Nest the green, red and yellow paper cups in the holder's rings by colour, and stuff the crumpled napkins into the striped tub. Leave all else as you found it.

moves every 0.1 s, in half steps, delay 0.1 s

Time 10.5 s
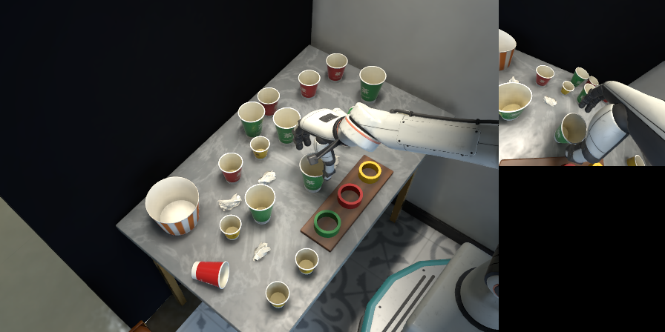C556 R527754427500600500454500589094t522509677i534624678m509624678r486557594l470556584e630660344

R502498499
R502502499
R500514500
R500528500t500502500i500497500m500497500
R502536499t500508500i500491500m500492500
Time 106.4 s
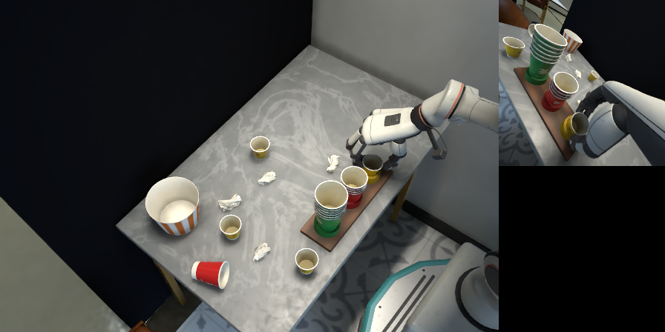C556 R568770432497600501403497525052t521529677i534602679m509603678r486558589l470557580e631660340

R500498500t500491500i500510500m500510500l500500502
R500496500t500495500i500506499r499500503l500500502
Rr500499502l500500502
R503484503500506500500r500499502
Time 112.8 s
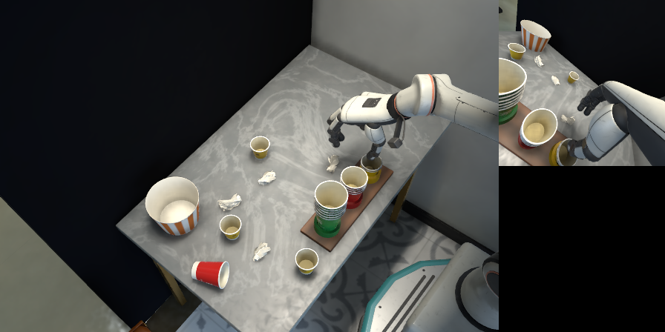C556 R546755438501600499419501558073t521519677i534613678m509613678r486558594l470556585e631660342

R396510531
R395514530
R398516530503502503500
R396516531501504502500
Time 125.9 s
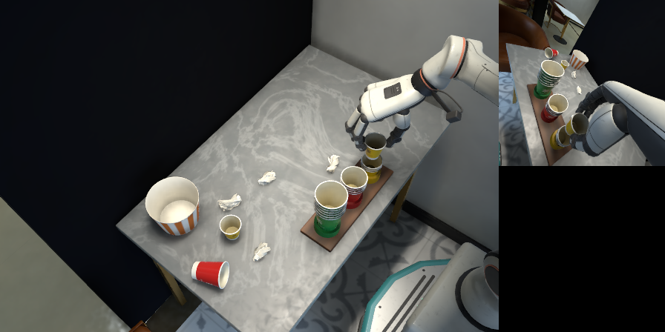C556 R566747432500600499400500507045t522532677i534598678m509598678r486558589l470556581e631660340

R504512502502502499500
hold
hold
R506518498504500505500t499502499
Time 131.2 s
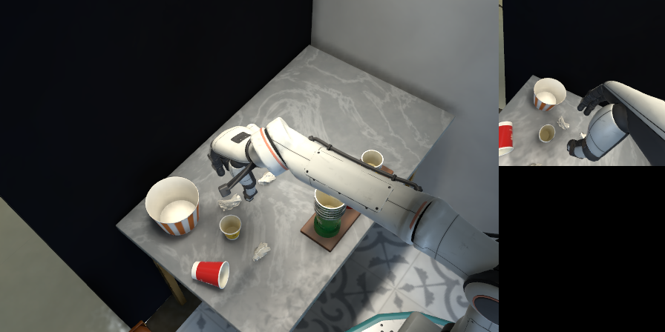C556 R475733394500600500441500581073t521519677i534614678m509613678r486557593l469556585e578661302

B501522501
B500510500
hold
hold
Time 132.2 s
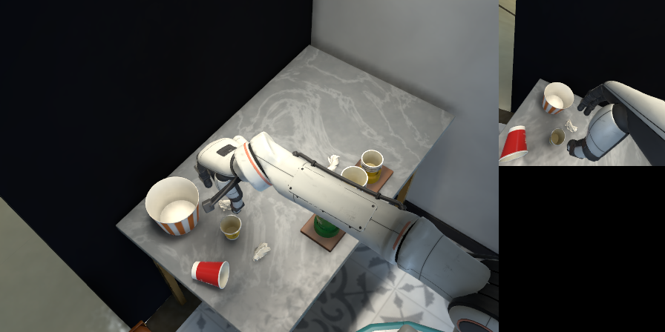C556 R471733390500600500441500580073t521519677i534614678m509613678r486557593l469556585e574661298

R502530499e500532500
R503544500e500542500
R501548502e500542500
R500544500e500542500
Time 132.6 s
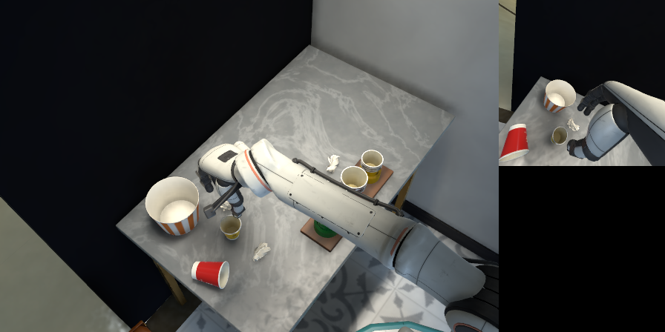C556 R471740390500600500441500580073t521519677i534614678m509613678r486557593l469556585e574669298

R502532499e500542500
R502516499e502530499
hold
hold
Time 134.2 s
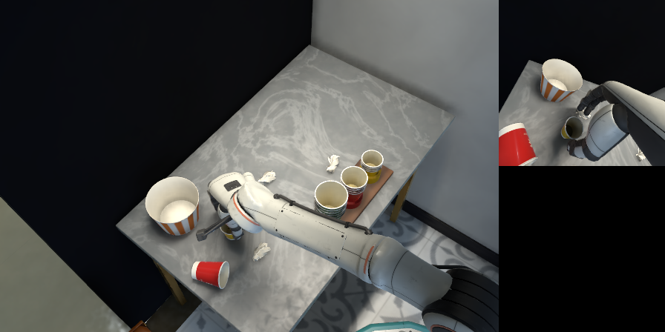C556 R471766391500600500459500591073t521519677i534614678m509613678r486557593l469556585e569675301

R502502499
R502514499
R502528499t500504500i500497500m500496500
R502534499500502500500t500510500i500491500m500491500
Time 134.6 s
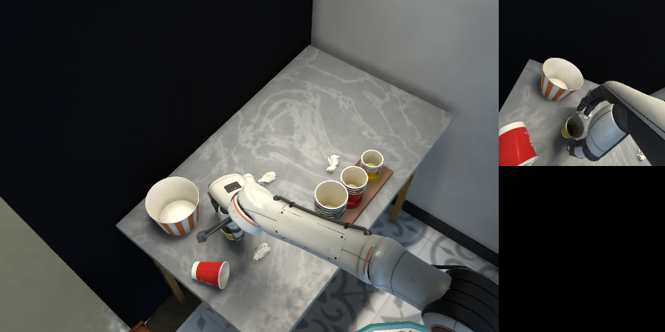C556 R471770391500600500459500591072t521520677i534613678m509613678r486557593l469556585e568676302

R502532499t500513500i500487500m500487500
R502518499t500512500i500487500m500487500
Rt500510500i500493500m500494500
Rt500499499i500498499m500499499
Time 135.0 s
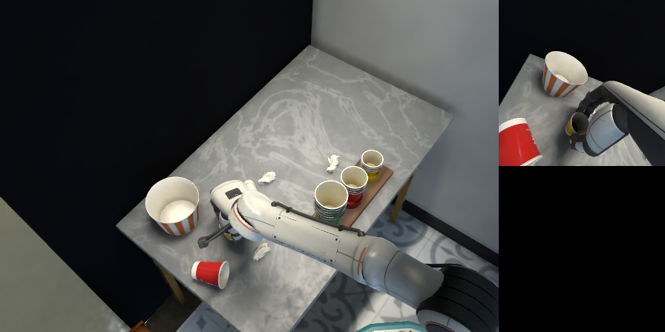C556 R471774390500600500460500592046t521532677i534600679m509599679r486557593l469556585e567676302

R501498502t500500499i499499499m500500499r500500499l501500499
R504494502m500499499r500501497l501500497
R511474504t500504500i500497500m500497500
R522450508r499501497l500500497
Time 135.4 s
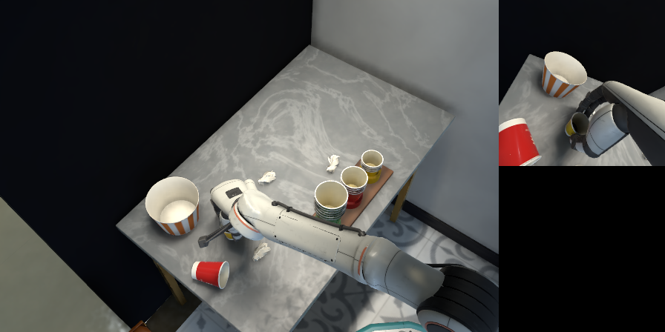C556 R472772391500600500460500592046t521532677i534599678m509599678r486558591l470556582e568676302

R531424513500502500500
R541410515500504500500
R552406522r500500499
R563416526500502500500
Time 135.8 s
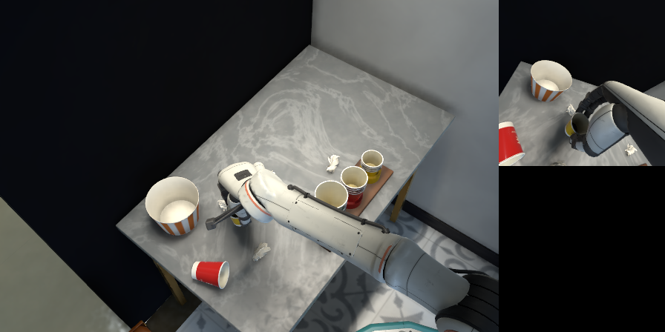C556 R480755395499600500462500592045t521532677i534598678m509598678r486558589l470556581e575674297

R574428533499504498500
R583442535499504498500
R590458540502504499500
R594468542502504499500
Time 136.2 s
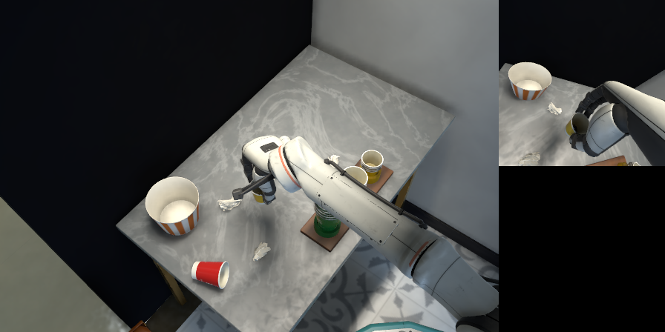C556 R498742402499600500464500593044t521532677i534598678m509598678r486558589l470556580e580674293

R597474542
R598474544500504497500
R598476544
R597474542502504499500
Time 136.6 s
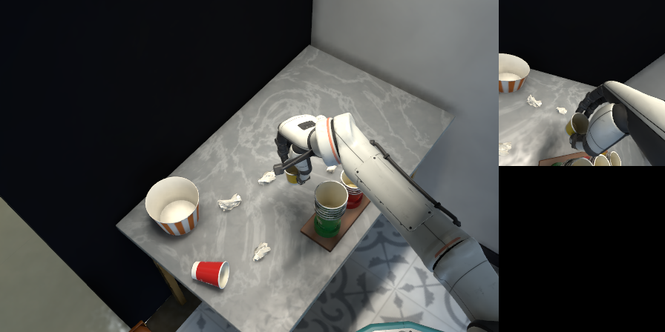C556 R518736411499600500466500594044t521532677i534598678m509598678r486558589l470556580e582674290

R597474542
R596476541500504497500
R597480542500504497500
R597486542500504497500
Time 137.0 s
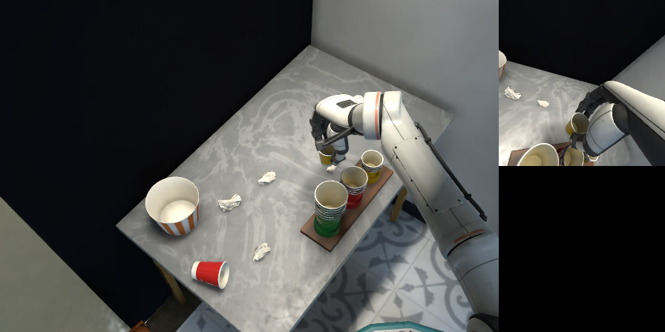C556 R540731421499600500468500595044t521532677i534598678m509598678r486558589l470556580e581674291

R594504542502504499500
R590528540502504499500
R582554536500506497500
R568572529
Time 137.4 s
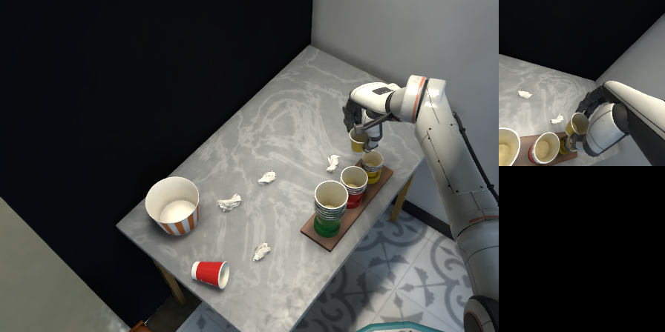C556 R559736429499600500471500596044t521532677i534598678m509598678r486558589l470556580e581674296

R548570520502504499500
R531552513
R515528506
hold
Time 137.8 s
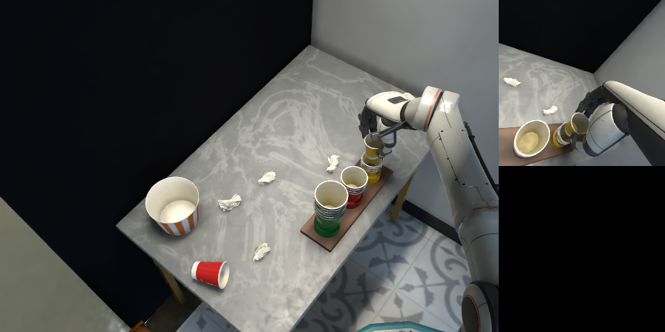C556 R567748433499600500472500596044t521532677i534598678m509598678r486558589l470556580e581674299

hold
hold
hold
Rt501503499m500498499
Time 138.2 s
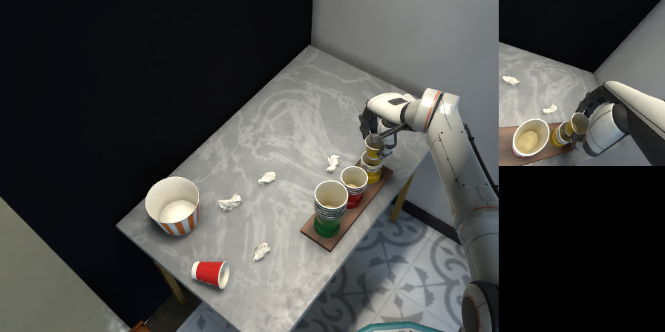C556 R567748433500600500472500596044t521532677i534598678m509598678r486558589l470556580e581674299

R499498498
hold
R499498498
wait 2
R499502493504500502500
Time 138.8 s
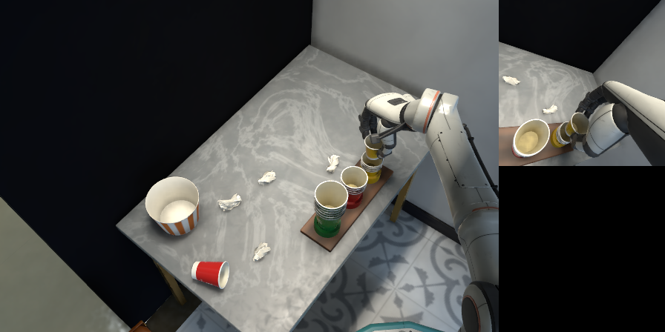C556 R566748433500600500473500596043t522533676i534598678m509597678r486558589l470556580e581674299

R501510489510500502500t500501500m500499500
R503528487510500502500i500499500
R501542489508500501500t500499500i500501500m500501500
R499544493t500499500i500502500m500502500
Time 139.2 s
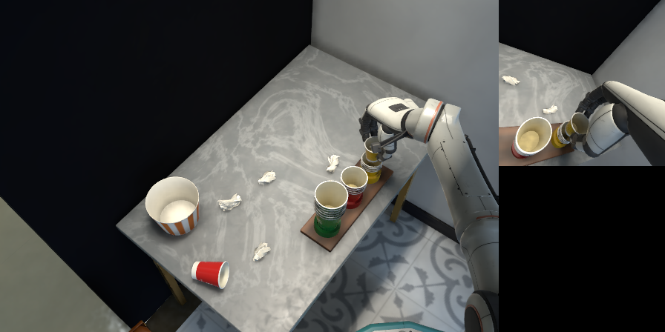C556 R567752431499600506472494596044t522532677i534598678m509597678r486558589l470556580e581674294

R500536497t500498500i500503500m500502500
R500520500t500497500i500503500m500503500
Rt500494500i500507500m500507500r500500501l500500501
Rt500489500i500511500m500512500r500500503l500500502
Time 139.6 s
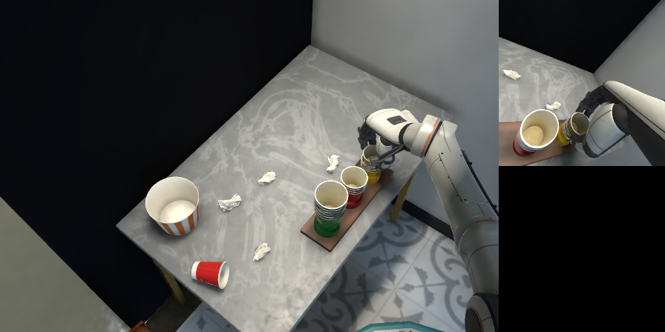C556 R566759431499600507472493596050t521530677i534601678m509600678r486558589l470556580e581674294

Ri500511500m500512500
Rr500500503l501500502
R497484497l501500502
R492458494t500501500i500499500m500499500r500499502
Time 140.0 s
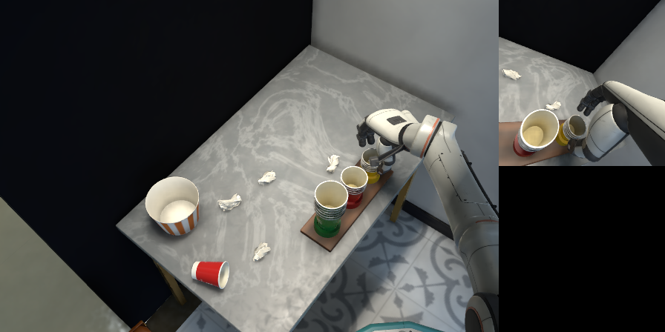C556 R566758430499600507472493596072t521520677i534613678m509613678r486558592l470556583e581674294

R485426489t500496500i500504500m500504500
R483404486t500492500i500508500m500508500r500500501
R482392484
R479392484
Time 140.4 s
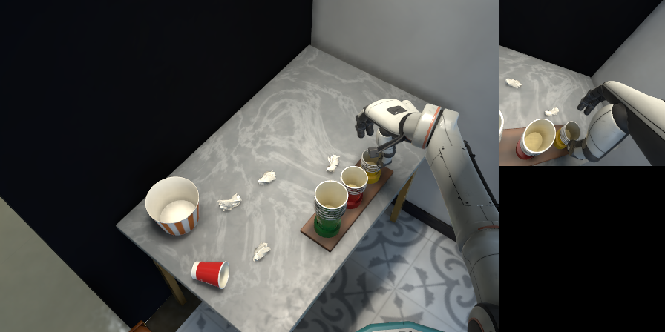C556 R563742428499600508473492596083t521515677i534619678m509619678r486557594l470556584e581674289

R472396482
R464402478498502501500
R446434472493510504500
R428482466484520506500
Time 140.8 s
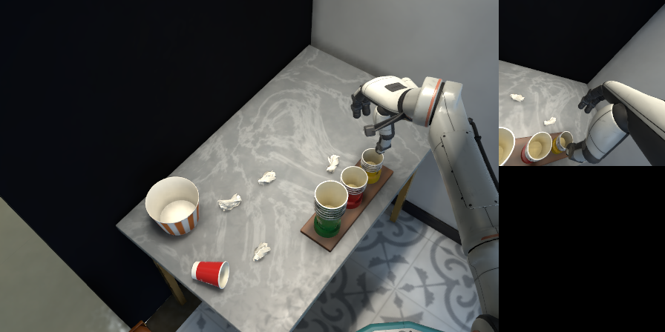C556 R557720424498600507475492596087t521512677i534621678m509621678r486557594l470556584e582674287

R416520461484528506500
R409534456488530505500
R408536451494528505500
R408538451497528505500
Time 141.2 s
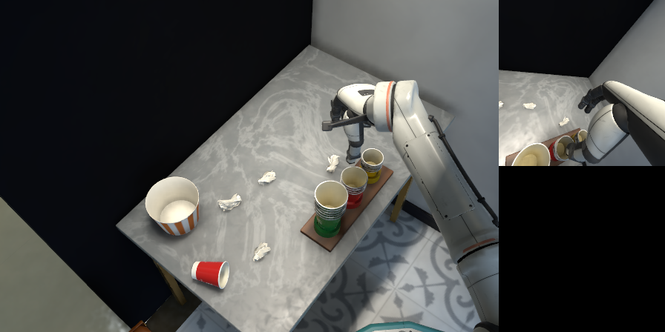C556 R538724415496600499495501600088t521512677i534621678m509621678r486557594l470556584e583674286

R410538450502526506500
R410538447508524509500
R411538446513520513500
R413538445516518516500
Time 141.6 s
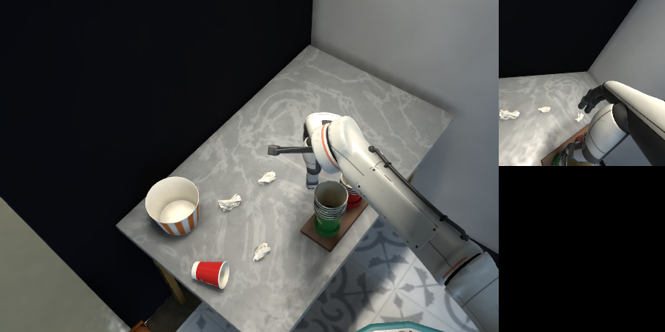C556 R518732404491599505515496599088t521512677i534621678m509621678r486557594l470556584e587675284

R415538443517514517500
R415536441518510522500
R418536438518506524500
R421536435517502527500
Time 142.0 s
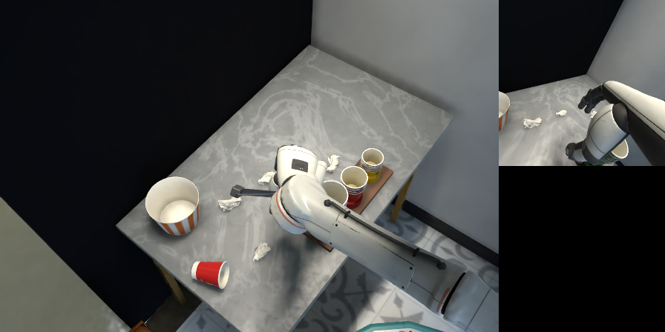C556 R499740392480596521526484595088t521512677i534621678m509621678r486557594l470556584e591675285

R424536433516498529500
R426534429513494531500
R431534425510492531500
R436532423507490531500
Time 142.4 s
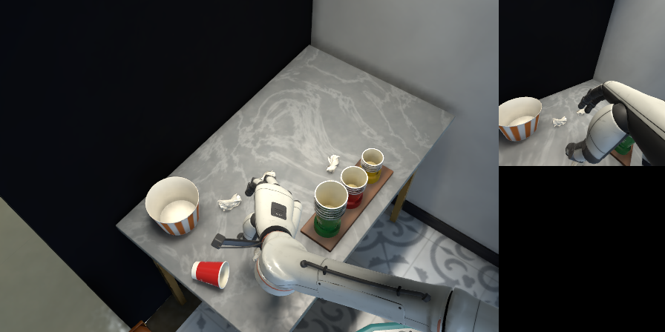C556 R481747378460586533528477593088t521512677i534621678m509621678r486557594l470556584e594675287

R442538423505488532500
R447546427504486533500
R463554445499488524500
R479558468499494511500
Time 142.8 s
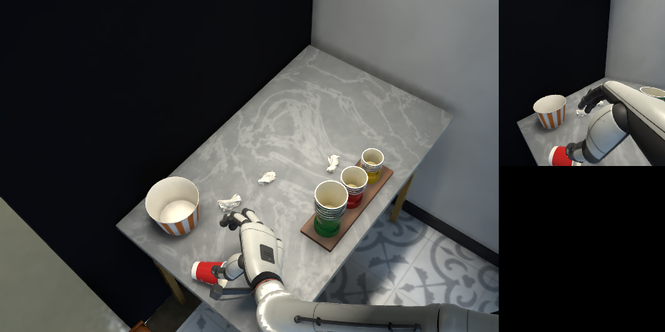C556 R467755361439573533525478594088t521512677i534621678m509621678r486557594l470556584e593675289

R491544489
hold
hold
R504498502
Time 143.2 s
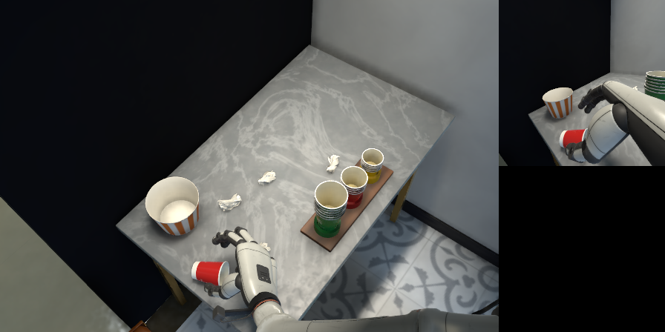C556 R465762359437571532524479595088t521512677i534621678m509621678r486557594l470556584e589674290

hold
hold
R501500502
R503500503
hold
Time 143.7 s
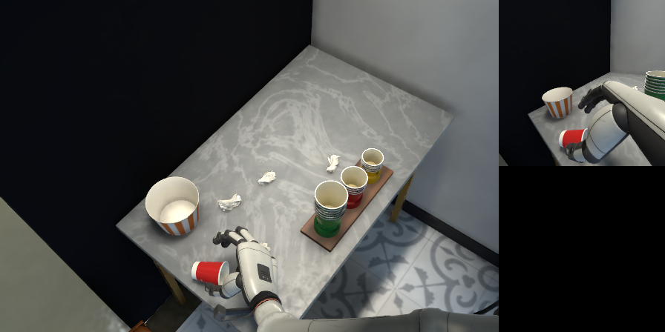C556 R465762359437571532524479595088t521512677i534621678m509621678r486557594l470556584e589674290

hold
R501502502
R501518502
R503536500498498501500
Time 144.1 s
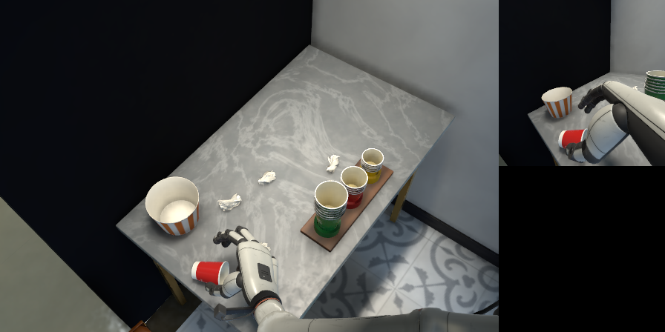C556 R465764359437571532524479595088t521512677i534621678m509621678r486557594l470556584e588674290

R503550500
R501552502500498500500t500505500i499497500m500497500
R501550502500498500500t500510500i499492500m500492500
R501540502500498500500t500513500i500488500m500488500
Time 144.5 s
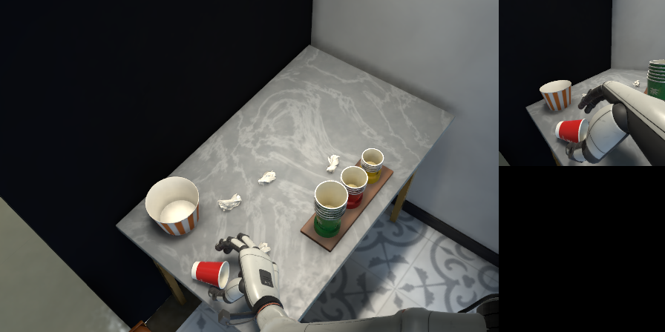C556 R465775359436571530522480595080t521516677i533618678m509618678r486557594l470556584e581674292

R504522502t500511500i500488500m500488500
R503506500t500510500i500488500m500488500
Rt500508500i500494500m500495500
Rt500498500i500499500m500499500
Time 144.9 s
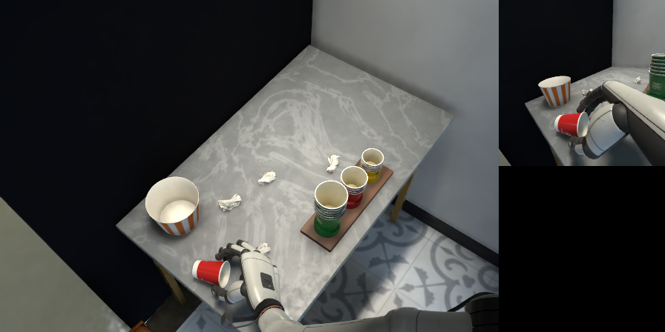C556 R466778359436571530522480595056t521527677i534603678m509606678r486557594l470556584e579674292

Rt500500499i500500499m500499499r500500498l500500499
Rr500500496l500500497
Rt500504500i500497500m500497500r500500496l501500496
Rm500497500r500500496l501501496
R501498502499500498500t500503500r500501497
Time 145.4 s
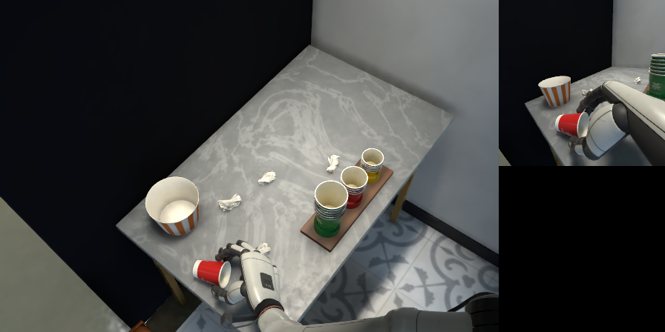C556 R466778359436571530522480595056t521527676i534603678m509605678r486557590l470556581e579674292

R495492504498500491500t500504499m500496499r500501497l500501498
R488484505495500481500i500498499
R483478504491498471500i500498500
R481476505492498465500
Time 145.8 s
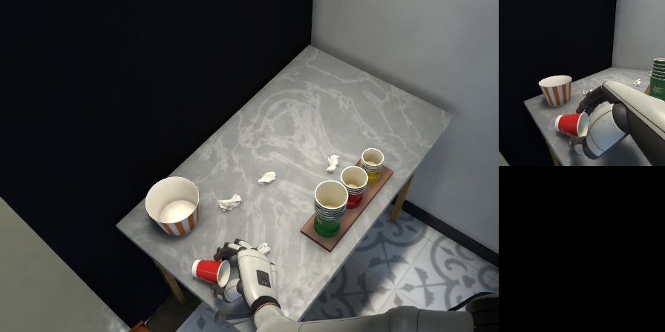C556 R464776360444578528520480596054t521527676i534601678m509604678r486558587l470557578e579674292

R478478505491500464500
R477480506489500462500
R474482506491498461500
R472484507491498461500
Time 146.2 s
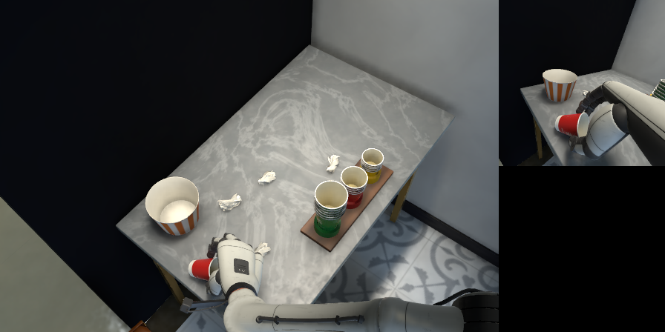C556 R461772361467592521515483597054t521527676i534601678m509603678r486558587l470557578e570675294

R471484509489498462500
R471488509489498462500
R471490509489498462500
R471492509491498464500
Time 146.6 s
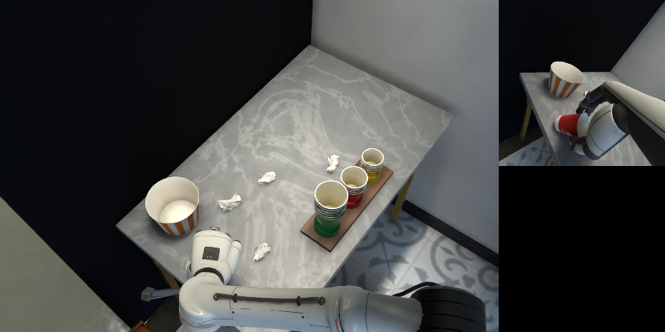C556 R456770362496599514510487599053t521528676i534601678m509603678r486558587l470557578e554678298

R469496510491498464500
R469498510491498461500
R469500510491498461500
R469502510491500464500
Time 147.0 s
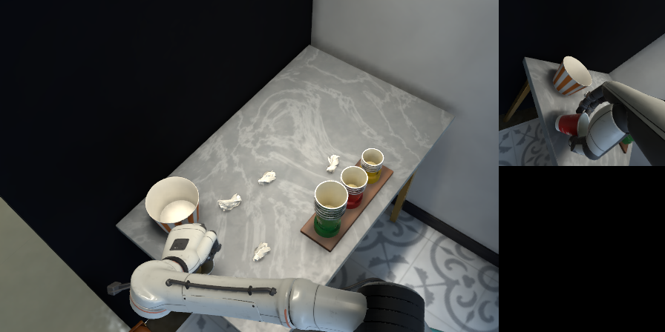C556 R450769363524597506507492599053t521528676i534601678m509603678r486558587l470557578e534688303

R472504510491500464500
R473506512492498462500
R478502511492496462500
R489492512492496468500
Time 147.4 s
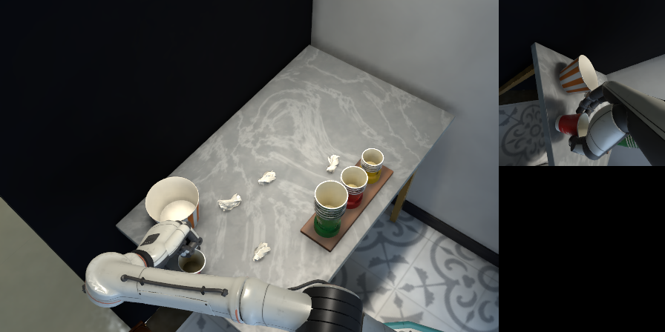C556 R445769365550587500505498600053t521528676i534601678m509603678r486558587l470557578e515706308

R524468519495490481500
R557442528499484493500
R580428535502484499500
R589436538501484502500
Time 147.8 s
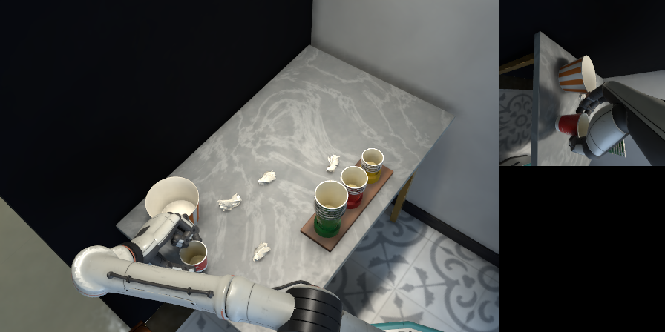C556 R452761369560580502496501600053t521528676i534601678m509603678r486558587l470557578e522699308

R591444539501484502500
R594444539501482502500
R594444539500482500500
R594444539502484499500
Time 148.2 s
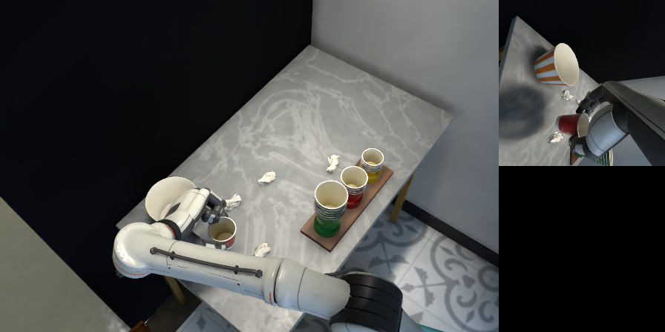C556 R474747379559580510482501598053t521528676i534601678m509603678r486558587l470557578e544683305

R594444539503484500500
R594444539503482500500
R596442538500482500500
R596444538500484500500
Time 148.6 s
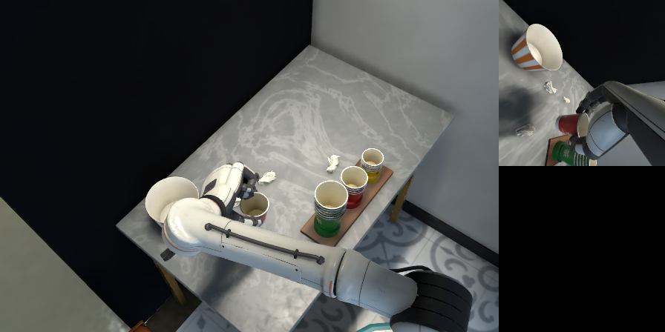C556 R492737387557580517471500596053t521528676i534601678m509603678r486558587l470557578e564676300

R594444539503484500500
R593444537503482500500
R593444537502482499500
R594444539502484499500
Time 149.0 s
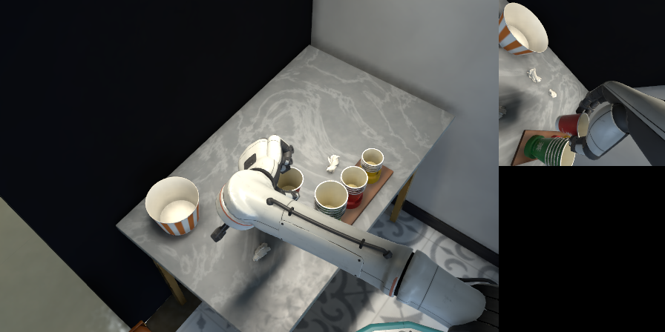C556 R512726396554580524459500591053t521528676i534601678m509603678r486558587l470557578e581674292

R596450541503484500500
R597458539501482502500
R597486539503478500500
R593522537503478500500
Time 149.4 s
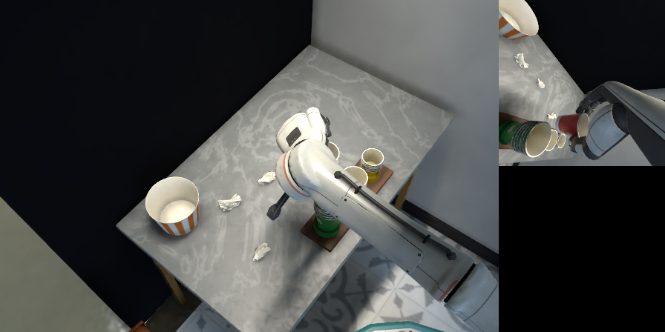C556 R532716405550581531447500585053t521528676i534601678m509603678r486558587l470557578e590675281

R578560532502478499500
R562584524502480499500
R542584517503486500500
R530568511503490500500
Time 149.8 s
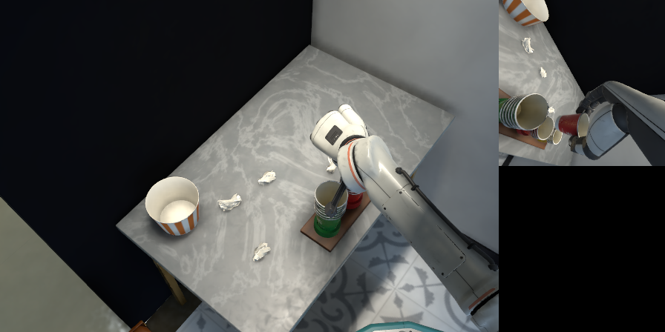C556 R548730412545580539434501575053t521528676i534601678m509603678r486558587l470557578e591677272

R515542506500494500500
hold
hold
hold
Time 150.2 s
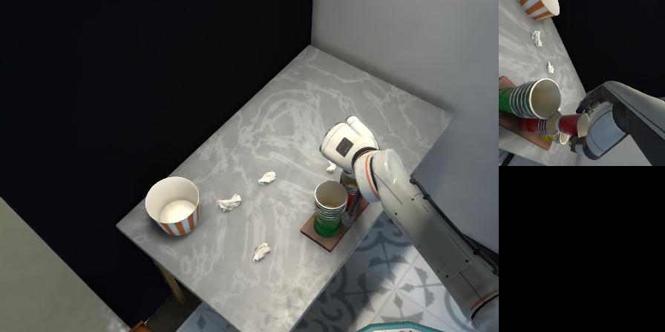C556 R550737413543580541431500573053t521528676i534601678m509603678r486558587l470557578e590677271

hold
hold
hold
R500502500
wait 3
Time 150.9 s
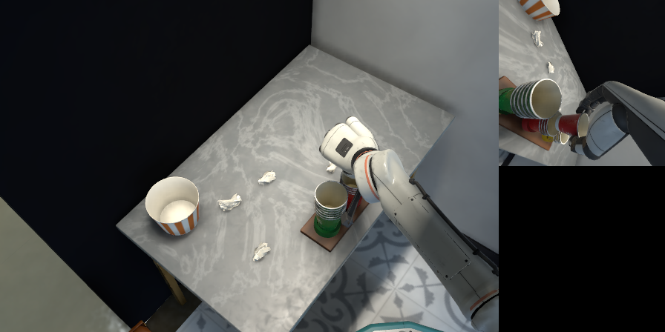C556 R550738413544580541431500573053t521528676i534601678m509603678r486558587l470557578e590677271

R502512493498500501500
R503526487497500503500m500499500
R502542490t500501500
R500552497t500499500i500501500m500501500
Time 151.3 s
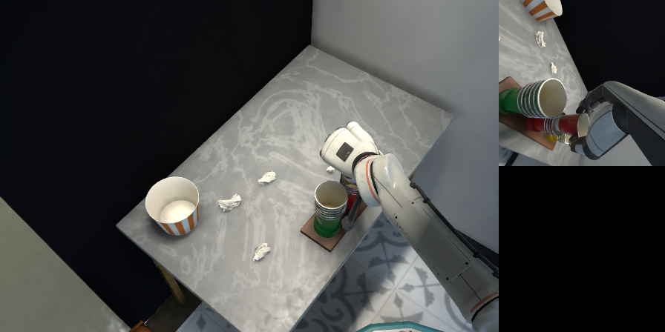C556 R551743411543581540431500573053t521528676i534601678m509603678r486558587l470557578e591677270

R500550500t500498500i500502500m500501500
R500536500t500498500i500503500m500502500
R500518500t500497500i500503500m500503500
Rt500494500i500507500m500506500r500500501l500500501
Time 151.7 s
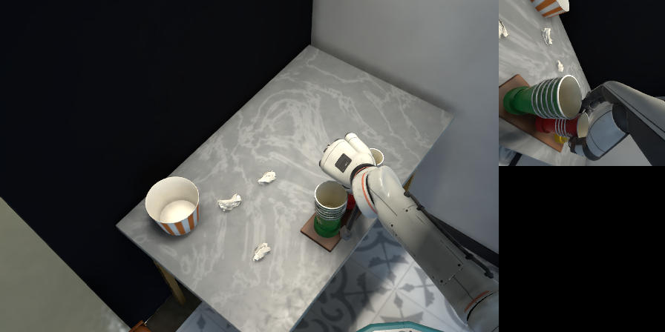C556 R551751411543581540431500573058t521525676i534604678m509606678r486558587l470557578e590677271

Rt500489500i500513500m500511500r500500503l500500502
R502500499t500489501i500513500m500511500l501498504
Rt500493501r500500503l501498504
R500488510497498503500t500498500r500500503l501499504
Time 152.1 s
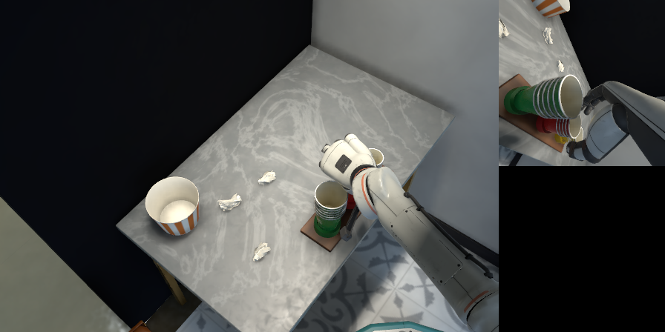C556 R551751411543581540431500573083t521513677i534618678m509618678r486558590l470555582e590677271

R496464529491494508500r500500503
R491454552485488513500t500508500i500494500m500494500r500499503
R486458571480486517500t500513500i500489500m500488500
R483474584477484516500t500512500i500488500m500488500
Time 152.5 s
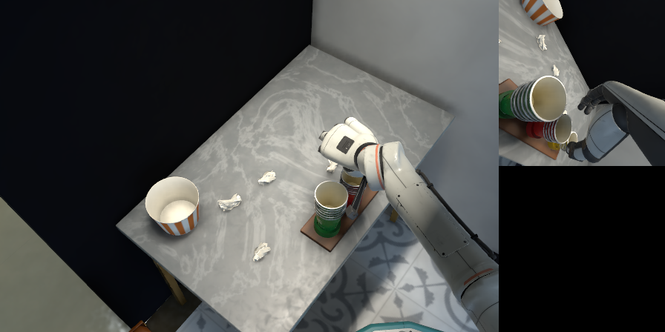C556 R548744421533588534426502567071t521520677i534613678m509612678r486557594l470556584e584675281

R481500591477482519500t500510500i500489500m500489500
R482530588477482519500t500502500i500494500m500495500
R487560575475482520500t500502500i500496500m500497500
R493582560475482520500t500503500
